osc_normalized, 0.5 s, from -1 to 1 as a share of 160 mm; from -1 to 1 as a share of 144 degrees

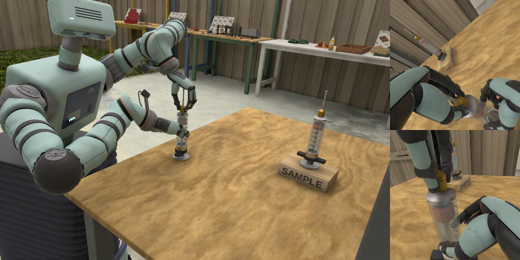R 509 -3 90, 20 76 -62, 97 -26 0, 17, tips 12 19 104, 12 59 105, 6 38 52. L 509 1 177, 0 1 -100, -100 2 0, 10, tips 13 -28 104, 20 -52 105, 5 -50 105. Base. Camera 770 -837 480, -23 89 -39, 96 27 5

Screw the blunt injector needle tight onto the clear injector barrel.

[0.000, 0.003, 0.000, 0.000, 0.000, 0.000, 0.95, 0.000, 0.000, 0.000, 0.000, 0.000, 0.000, 0.000, 0.000, 0.000, 0.004, 0.000, -0.003, -0.001, -0.002, -0.430, 1.00, 0.000, 0.000, 0.000, 0.000, 0.000, 0.000, 0.000, 0.000, 0.000, 0.000, 0.000, 0.000]
